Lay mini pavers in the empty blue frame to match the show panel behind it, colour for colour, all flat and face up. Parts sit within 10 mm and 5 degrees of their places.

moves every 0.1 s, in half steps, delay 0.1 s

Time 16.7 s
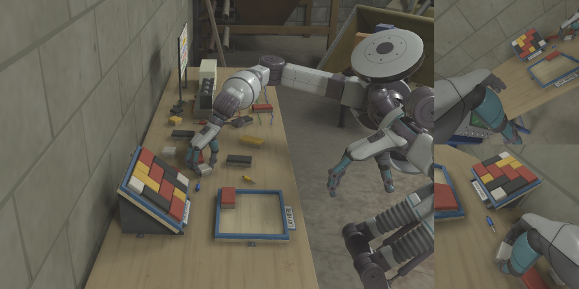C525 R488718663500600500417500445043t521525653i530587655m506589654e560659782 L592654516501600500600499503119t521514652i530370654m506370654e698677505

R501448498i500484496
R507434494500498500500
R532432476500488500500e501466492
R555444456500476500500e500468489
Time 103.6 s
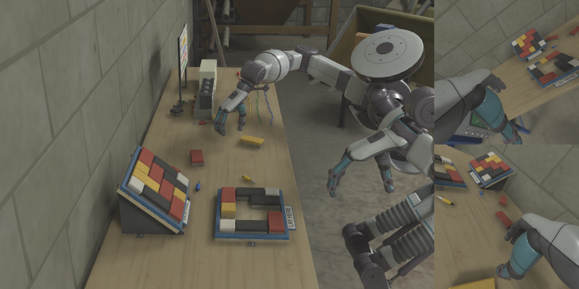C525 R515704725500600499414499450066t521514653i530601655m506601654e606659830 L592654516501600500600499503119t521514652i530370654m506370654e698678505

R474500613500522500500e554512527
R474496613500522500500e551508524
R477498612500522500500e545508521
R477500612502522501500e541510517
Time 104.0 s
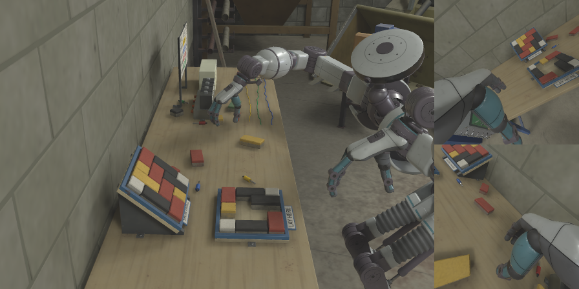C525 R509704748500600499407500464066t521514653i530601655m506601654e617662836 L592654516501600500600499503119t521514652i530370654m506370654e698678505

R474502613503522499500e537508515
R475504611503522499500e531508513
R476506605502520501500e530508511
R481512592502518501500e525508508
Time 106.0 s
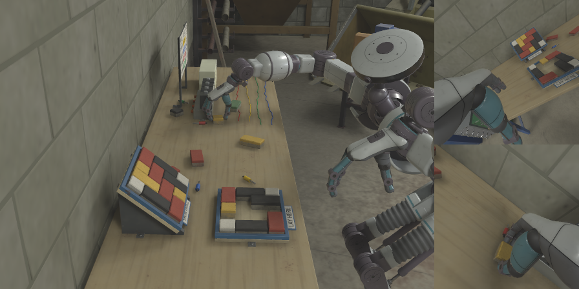C525 R501718790500600500400500490047t522523653i530590655m506591654e630668842 L592654516501600500600499503119t521514652i530370654m506370654e698678505

Rt500501500i500498500m500499500
Rt500508499i500494499m500498499
Rt501516497i500488498m500496498
R500498500t501522496i500485497m500493498
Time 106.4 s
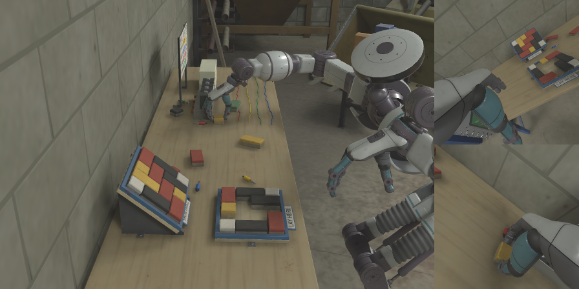C525 R501718790500600500400500490044t521524653i530588655m506589654e630668842 L592654516501600500600499503119t521514652i530370654m506370654e698678505

R500486500m500494498
R498470499t502522495i499485496m500492498
R500446496
R501432487e491480496 Le501500498
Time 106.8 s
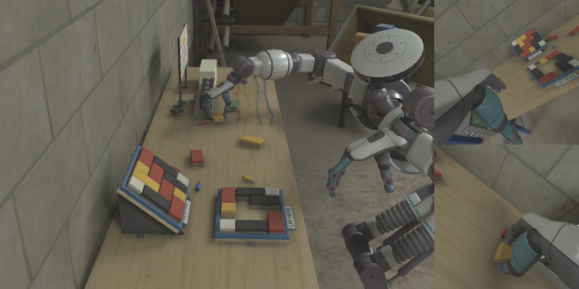C525 R501714790500600500400500490043t521525653i530587655m506588654e630668842 L592654516501600500600499503119t521514652i530370654m506370654e698678505

R501434457e479478493
R498446421502502501500e462478486
R497470394e450482479
R496484386500502500500e443482476
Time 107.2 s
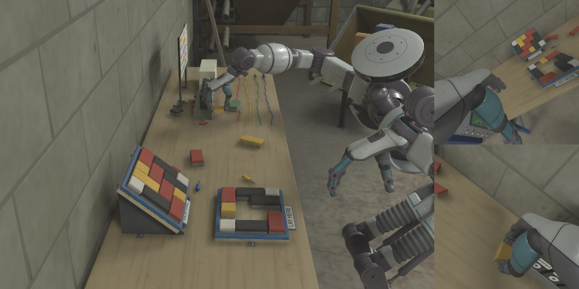C525 R501702779500600500400500491043t521525653i529587654m505588654e626664840 L592654516501600500600499503119t521514652i530370654m506370654e698678505

R498496382e438482472
R498500380500502500500e433480468
R498500380e432480465
R498498382e428482459
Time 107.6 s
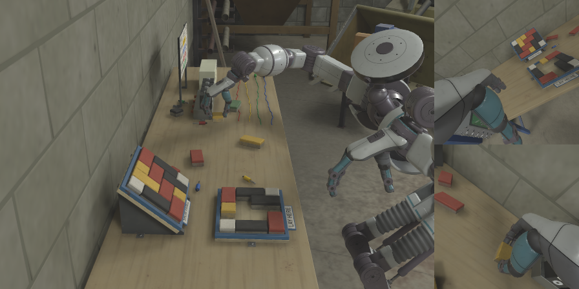C525 R500701755500600500400500493043t521525653i529587654m505588654e613660834 L592654516501600500600499503119t521514652i530370654m506370654e698678505

R498498382e426482454
R498498382500502500500e424480449
R499498383e426480445
R500498381500502500500e425480440
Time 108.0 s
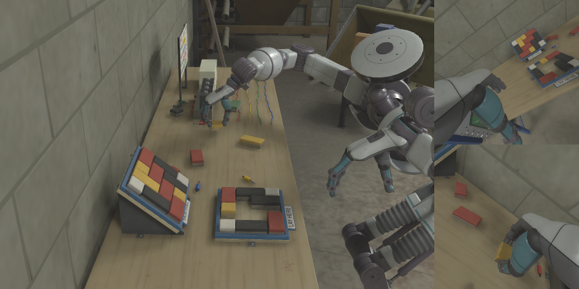C525 R499701730500600500400500494043t521525653i529587654m505588654e598656825 L592654516501600500600499503119t521514652i530370654m506370654e698678505

R499498383e424484433
R498498382500502500500e424482427
R498500382e427480421
R498500382499502502500e432478419
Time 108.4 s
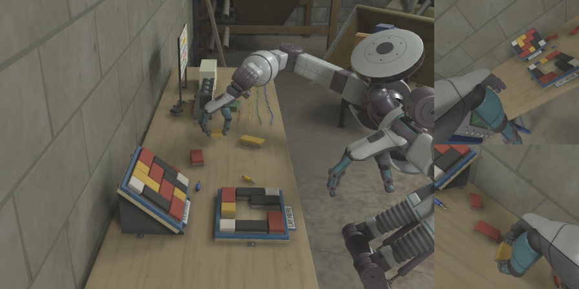C525 R499702706500600501400500495043t521525653i529587654m505588654e582652811 L592654516501600500600499503119t521514652i530370654m506370654e698678505

R498496382e434482414 Le504496500
R499498383500502500500e436488410
R500496381e440484405
R502500382500502500500e444484401
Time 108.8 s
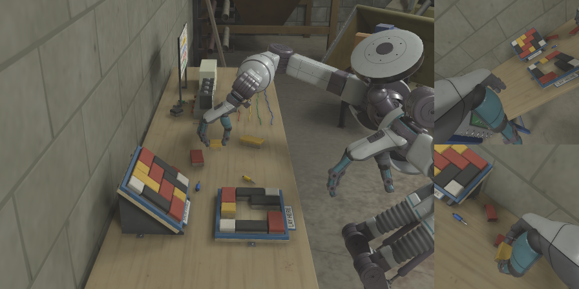C525 R499701682500600500400500496043t521525653i529587654m505588654e568649793 L592654516501600500600499503119t521514652i530370654m506370654e698678505

R504498382e450486401
R512500384499502502500e456488399
R522498386499502502500e461492401
R530498387e468488402
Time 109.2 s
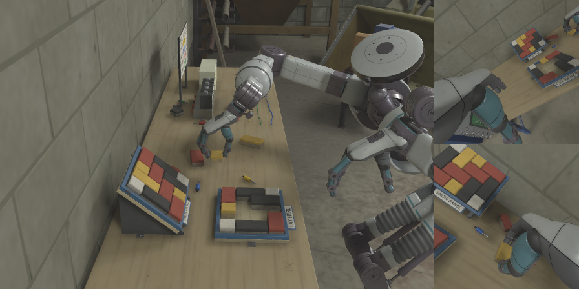C525 R500702657500600500400500498042t521525653i529587654m505588654e558646772 L592654516501600500600499503119t521514652i530370654m506370654e698677505

R541498392500502500500e473488404
R551498394e478490404
R562500400499502502500e483490411
R566498404499502502500e488488410
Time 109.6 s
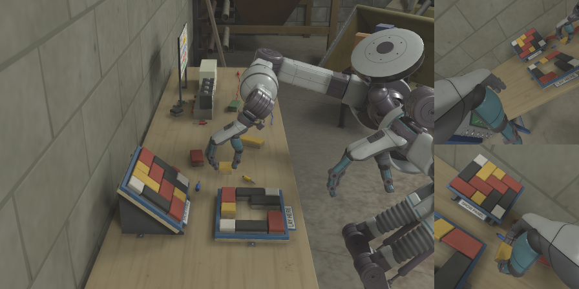C525 R509702635500600500400500499042t521525653i529587654m505588654e552644752 L592654516501600500600499503119t521514652i530370654m506370654e699677505

R572496407500502500500e492488412
R577496409e495488409
R578500411500502500500e499488404
R577498411e503488406
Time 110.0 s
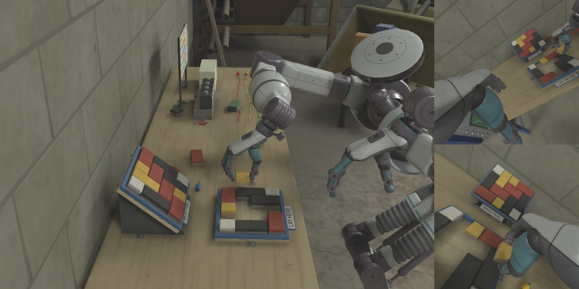C525 R524702616500600500400500500042t521525653i529587654m505588654e550642733 L592654516501600500600499503119t521514652i530370654m506370654e698678505

R576502413500502500500e505494405
R574504416e509496406
R566506426501502498500e511496416
R554508438
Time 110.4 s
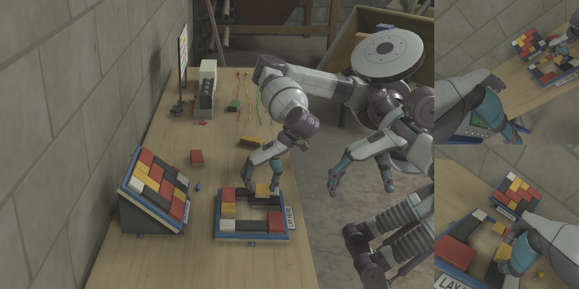C525 R541702596500600501400500502042t521525653i529587654m505588654e551640709 L592654516501600500600499503119t521514652i530370654m506370654e698678505

R539510454
R527510468498500499500
R515506485
hold
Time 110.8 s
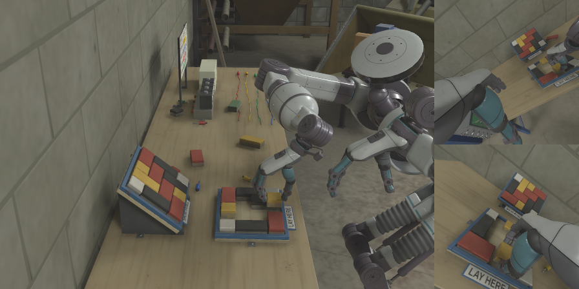C525 R547705589500600500400500503042t521525653i529587654m505588654e553641701 L592654516501600500600499503119t521514652i530370654m506370654e698678505

hold
hold
R498504499
R496510498500502500500
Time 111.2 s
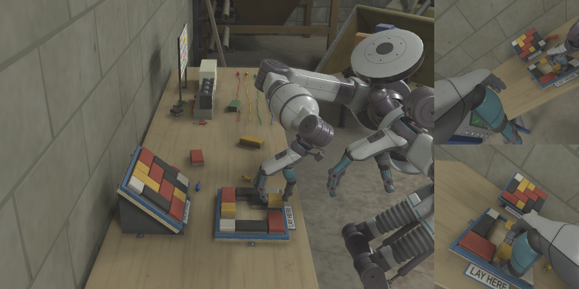C525 R547705589500600500400500503042t521525653i529587654m505588654e553641701 L592654516501600500600499503119t521514652i530370654m506370654e698678505

R498514499
R500516500
R501524503
R499530502e498508499
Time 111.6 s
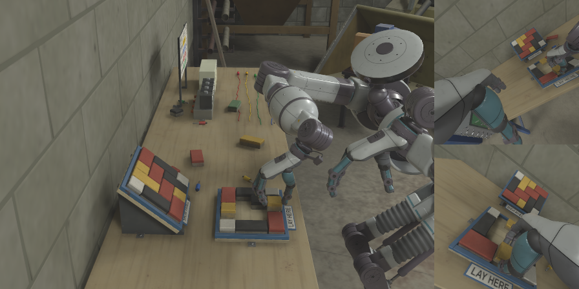C525 R547708589500600500400500503042t521525653i529587654m505588654e552643700 L592654516501600500600499503119t521514652i530370654m506370654e698678505

R500530500
R501524498
R502516501
hold
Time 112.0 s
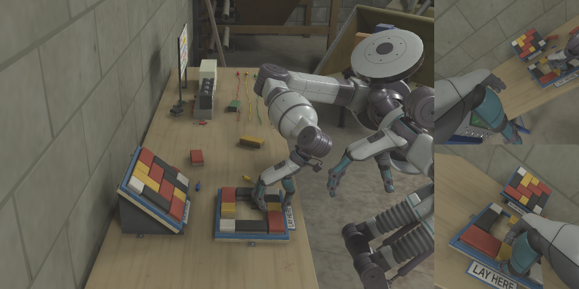C525 R547714589500600500400500503042t521525653i529587654m505588654e552645700 L592654516501600500600499503119t521514652i530370654m506370654e698678505

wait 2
Rt501517497i500489498m500495499
Rt500506499i500496499m500498499
R500496500t500499500i500501500m500501500
R500492500
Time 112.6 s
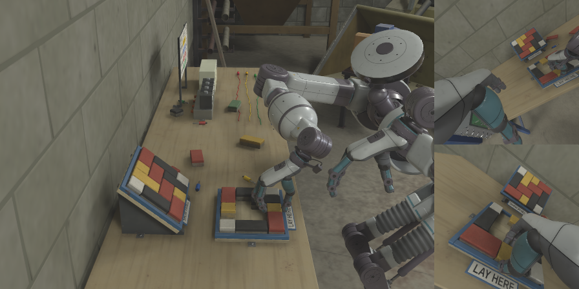C525 R547714589500600500400500503044t521524653i530588655m505588654e552646700 L592654516501600500600499503119t521514652i530370654m506370654e698678505

R500484500i500501500m500501500
R499476502t500499500m500501500
R498462510t500497500i500503500m500503500
R498454525500502500500t500494500i500508500m500507500
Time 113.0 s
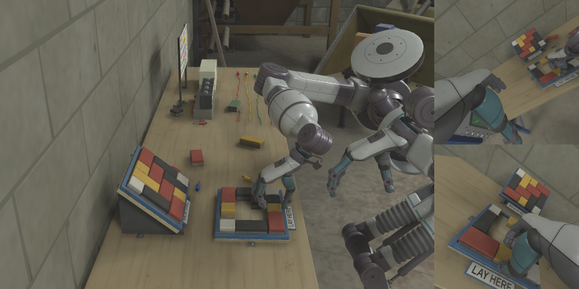C525 R547711589500600500400500503047t521523653i530589655m505590654e552645700 L592654516501600500600499503119t521514652i530370654m506370654e698678505

R498460556500506500500t500492500i500511500m500510500e497470553
R494476586500508500500t500490500i500512500m500512500e494474576
R493488605500510500500t500490500i500511500m500511500
R492498612501512498500t500489500i500511500m500511500
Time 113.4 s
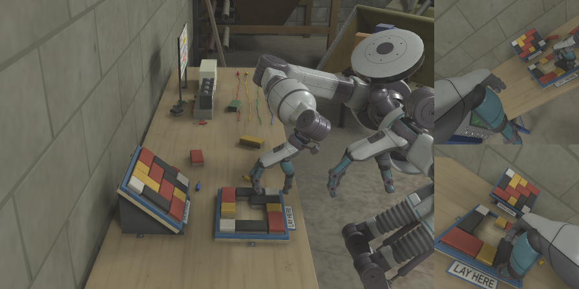C525 R546703602499600500400499507069t521513653i530602655m505602655e551639710 L592654516501600500600499503119t521514652i530370654m506370654e698678505

R491500614501512498500t500489500i500511500m501511500e496500598
R491502614503510499500t500489500i500511500m501511500e501496600
R494500612503510499500t500489500i500511500m500511500e506496600
R494500612503512499500t500489500i500508500m500511500e509498602
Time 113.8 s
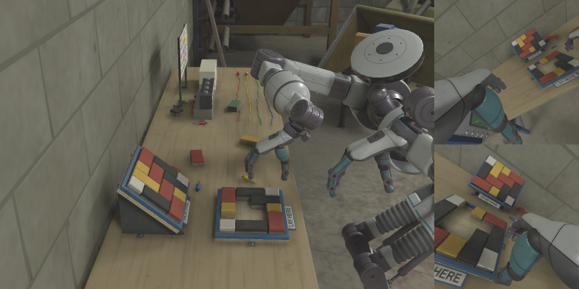C525 R545703625500600500401500515096t521499653i530616655m506616655e550639731 L592654516501600500600499503119t521514652i530370654m506370654e698678505

R491498614501512498500i500507500e515500604
R491502614501510498500t500497500e519506604
R491500614502510501500e524504608
R491500614502512501500e529504606
